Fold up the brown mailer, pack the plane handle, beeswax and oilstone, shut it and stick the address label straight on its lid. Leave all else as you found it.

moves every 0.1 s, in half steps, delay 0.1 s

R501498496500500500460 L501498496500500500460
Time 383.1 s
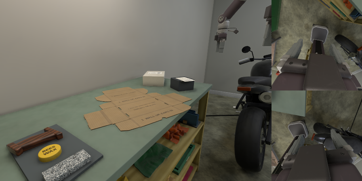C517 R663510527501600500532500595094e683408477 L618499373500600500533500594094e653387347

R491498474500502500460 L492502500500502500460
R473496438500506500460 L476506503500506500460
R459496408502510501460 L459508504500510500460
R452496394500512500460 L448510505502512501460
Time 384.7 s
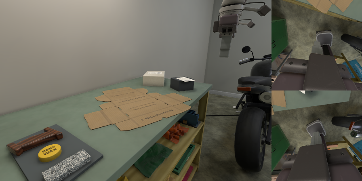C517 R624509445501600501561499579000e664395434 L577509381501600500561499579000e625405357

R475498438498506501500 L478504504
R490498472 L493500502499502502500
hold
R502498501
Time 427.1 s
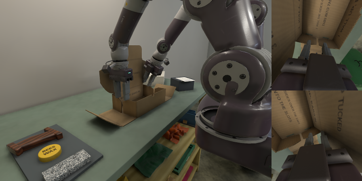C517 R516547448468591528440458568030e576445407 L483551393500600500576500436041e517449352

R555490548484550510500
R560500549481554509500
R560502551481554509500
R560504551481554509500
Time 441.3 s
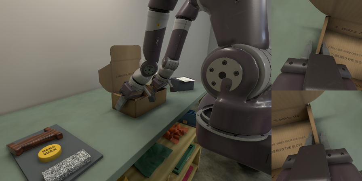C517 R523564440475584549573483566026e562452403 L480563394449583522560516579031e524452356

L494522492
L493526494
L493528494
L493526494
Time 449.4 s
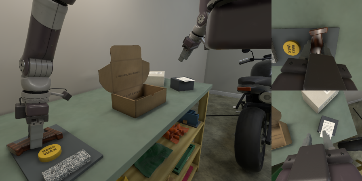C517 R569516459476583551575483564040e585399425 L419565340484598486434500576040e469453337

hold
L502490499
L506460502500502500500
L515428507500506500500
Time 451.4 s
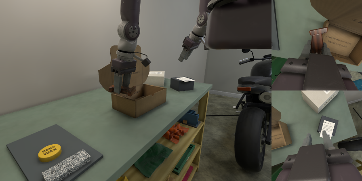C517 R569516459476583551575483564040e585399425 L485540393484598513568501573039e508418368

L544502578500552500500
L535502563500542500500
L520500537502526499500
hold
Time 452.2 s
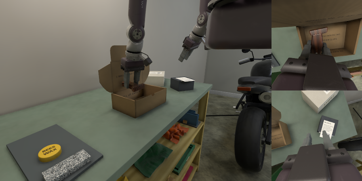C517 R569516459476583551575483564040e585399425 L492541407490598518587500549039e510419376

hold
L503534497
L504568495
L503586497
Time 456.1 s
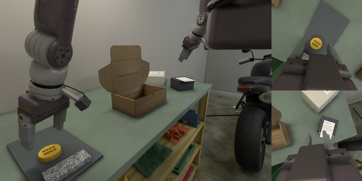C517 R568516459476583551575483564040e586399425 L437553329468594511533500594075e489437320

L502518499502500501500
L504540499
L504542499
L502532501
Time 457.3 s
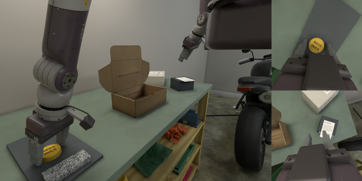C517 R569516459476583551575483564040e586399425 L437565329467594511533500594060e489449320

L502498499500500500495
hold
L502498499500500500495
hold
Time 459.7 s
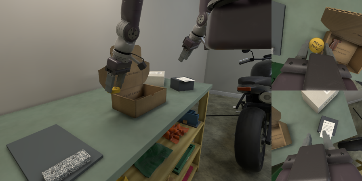C517 R569516459476583551575483564040e586399425 L478539393471594519556501583052e515422360

Re501500496 L568500602502514499500e532508568
L570502602502514499500
L569502598502512499500
L567500597500512500500
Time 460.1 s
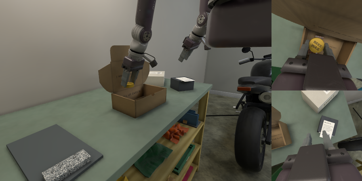C517 R569516459476583551575483564040e586399424 L492539415473594522563500578052e522424375

L559500589500512500500
L550500571502510499500
L530500540
hold
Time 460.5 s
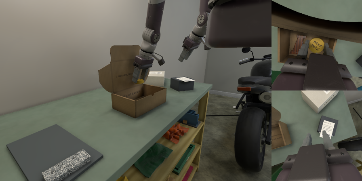C517 R569516460476583550575483564040e586399424 L503540432474594524569500573052e528425385

hold
L499496498500500500500
L501498498
hold
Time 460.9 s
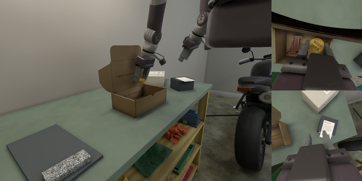C517 R569516459476583551575483564040e586399424 L504540433475594524569500573052e528425386

L501504498
L497532497
L495566496
L495586496
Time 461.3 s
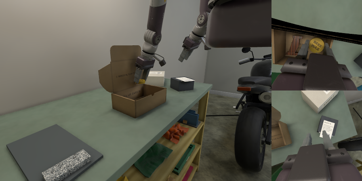C517 R569516459476583551575483564040e586399424 L503547433475594524569500573052e527432387

L498586499
L501570498
L501548496
L501530498
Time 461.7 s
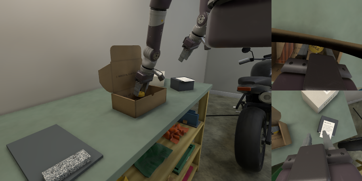C517 R569516460476583550575483564040e586399424 L503562433475594524569500573052e526447388

L501522496500502500518
L501512498
hold
hold
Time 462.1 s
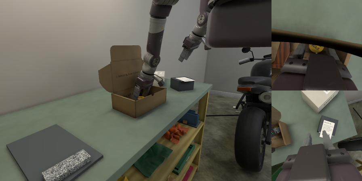C517 R569516459476583551575483564040e586399424 L503566433475594524569500572070e526450388

hold
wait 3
L499498496
hold
hold
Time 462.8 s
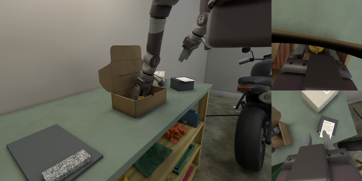C517 R569516459476583551575483564040e586399424 L503566433475594524569500572070e526450388

hold
Re501500498 L499454498e500460494
L499410496500500500495
L498390487498502499500
L492392471498508499497
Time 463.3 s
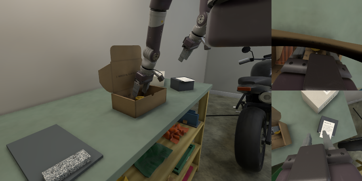C517 R569516460476583551575483564040e586399424 L503554433475594524570500572065e526435386

L475430436494522500500
L461468401490536499500
L453494384488542498500
L451502377487544500500
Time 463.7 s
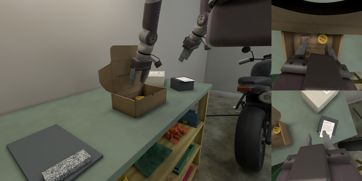C517 R569516460476583550575483564040e586399424 L497541418480595524582503557062e519423374

L453504377487544500500
L455504378485546500500
L455504380485544500500
L455504380487544500500
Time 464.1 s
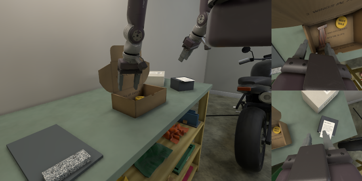C517 R569516459476583550575483564040e586399424 L485542390489597521597506523062e509421359

L453504377487544500500
L454504376487544502500
L455504378485544502500
L455502380485544500500
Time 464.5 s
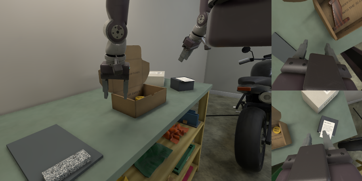C517 R569516459476583551575483564040e586399424 L476543368494598517600507494062e499420344

L455504380485544500500
L456504380487544500500
L455504378487544502500
L455504378485544502500
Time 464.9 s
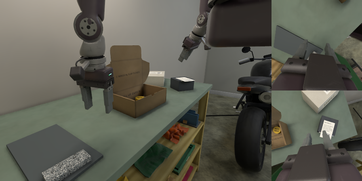C517 R569516459476583551575483564040e586399424 L466543344498600510592505461062e488420330

L455506380485544500500
L457514387487540500500
L471540422489528501500
L488562463494514500500
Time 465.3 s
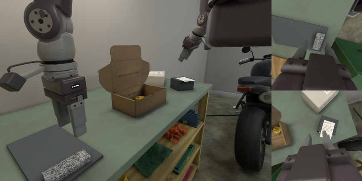C517 R569516459476583551575483564040e586399424 L456546320500600502576501436062e481425318

L498546487
hold
L504500499
L506498500499500502500
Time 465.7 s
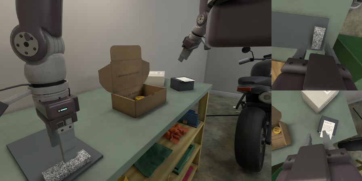C517 R568516459476583551575483564040e586399424 L455554317501600500574500433062e479431317

hold
hold
hold
hold
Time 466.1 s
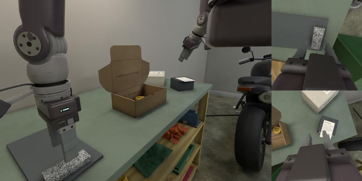C517 R569516459476583551575483564040e586399424 L456554317500600500574500433062e479431317

L502498501
hold
hold
L502498501
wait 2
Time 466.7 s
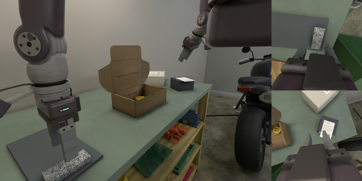C517 R569516459476583551575483564040e586399424 L455554318500600500574500433062e479431317

L503520497
L504540495500502500500
L504540495
L501532496
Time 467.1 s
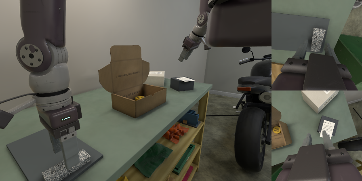C517 R569516459476583551575483564040e586399424 L456560317501600500573500432062e478437317

L501528498
L504524499499502502492
L504514501
L502504501500500500492
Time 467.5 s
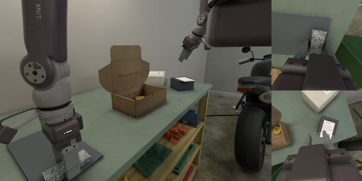C517 R569516459476583551575483564040e586399424 L456566317500600500573500431054e477442317

L502498501500500500492
L502498499500500500492
L502498499500500500492
L502498499502500501492
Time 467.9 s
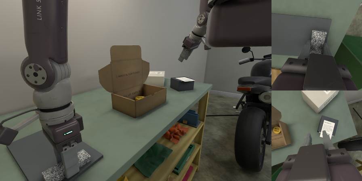C517 R569516459476583551575483564040e586399424 L456566317500600500573500431040e477442317

hold
L502492501
L503460503500500500492
L509428511
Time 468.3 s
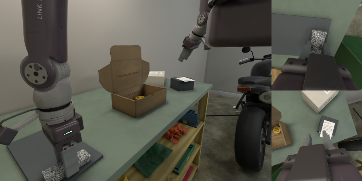C517 R568516459476583551575483564040e586399424 L456563317500600501573501431040e477439317

L527422542
L545434572
L555448589
L557456596
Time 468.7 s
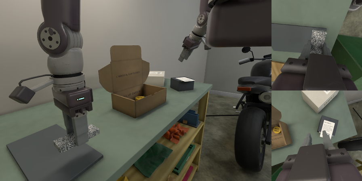C517 R569516459476583551575483564040e586399424 L463549330499600500573501431040e484424327

L559462597
L561466597
L561472597
L562476600
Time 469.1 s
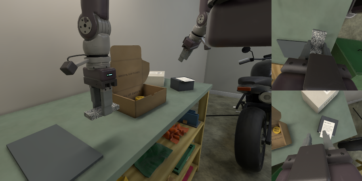C517 R569516459476583551575483564040e586399424 L477541353499600500573500431040e493417342

L563484602
L561490602
L563496602
L563500602
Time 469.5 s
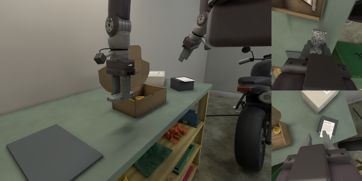C517 R569516459476583551575483564040e586399424 L488540372499600499573500431040e504416358

L561500602
L564500601
L564500601
L563500602
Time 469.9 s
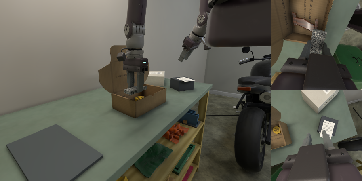C517 R569516459476583551575483564040e586399424 L503540396499600499573500431040e515419371

L561502602
L561502597
L555500588
L544498570
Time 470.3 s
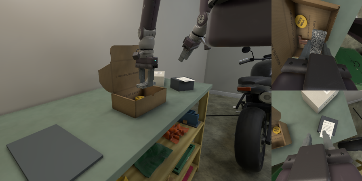C517 R569516460476583551575483564040e586399424 L513541414499600499573500431040e525424380

L527498542502500499500
hold
hold
hold
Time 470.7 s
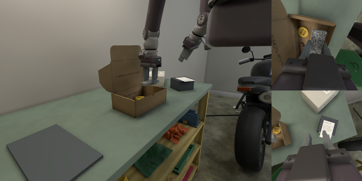C517 R569516459476583551575483564040e586399424 L516541420500600500573500431040e527426382

L501498498
hold
L501516496
L498550491
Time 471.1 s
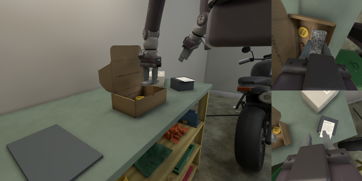C517 R569516459476583551575483564040e586399424 L516544420500600500573500431040e527427383

L498576491
L500586494
L499578496
L501558496
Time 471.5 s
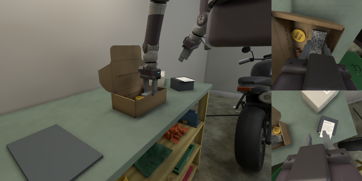C517 R569516460476583551575483564040e586399424 L516560419500600499573500431040e526442386

L501538498
L501526498
L501516498502500501517
hold
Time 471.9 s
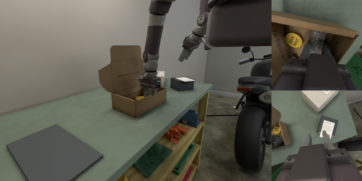C517 R569516459476583551575483564040e586399424 L516567419500600500573500431044e526448387

hold
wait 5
L499498496
hold
hold
